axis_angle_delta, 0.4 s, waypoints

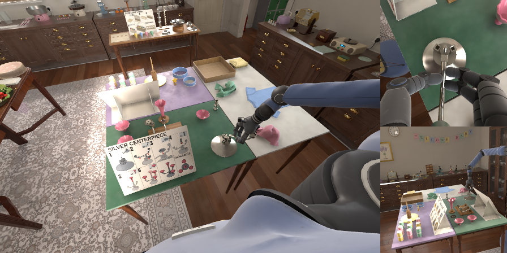R 535 -548 113, 19 31 -93, 82 -57 -2, 3, tips 0 -13 158, 15 12 160, -15 12 160. Base. Head -24 49. Camera 123 -68 892, 60 -25 -76, -41 -91 -2

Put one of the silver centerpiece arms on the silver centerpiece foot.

position: 0.0 -0.2 -0.2; rotation: -0.96 0.24 -0.16 0.1; gripper: 0.0; thumb: 0.0 1.6 -1.1; index: 0.0 -1.4 -0.7; middle: 0.0 -1.5 -0.9
base: 0.0 0.0 0.0
